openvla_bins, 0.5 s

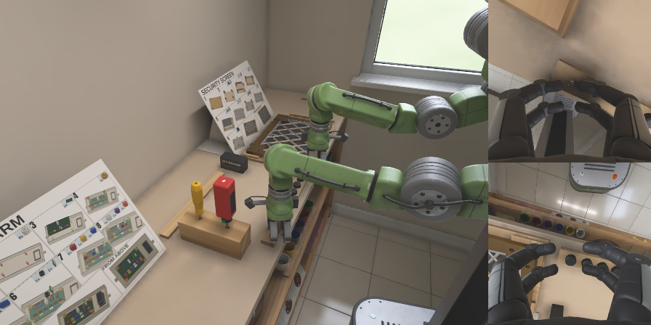R 239 17 1042, 3 82 56, -15 56 -81, 36, tips 18 -26 131, 18 26 131, -18 26 131, -18 -26 131. L 95 203 868, 3 83 56, -2 -56 83, 16, tips 18 16 131, 18 -16 131, -18 -16 131, -18 16 131. Base. Camera 676, -3 -83 -56

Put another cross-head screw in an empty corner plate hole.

128 128 128 128 128 128 72 128 128 128 128 128 128 128 128 128 128 128 128 128 127 129 128 128 128 12 128 124 128 128 132 129 128 132 128 128 124 128 128 128 128
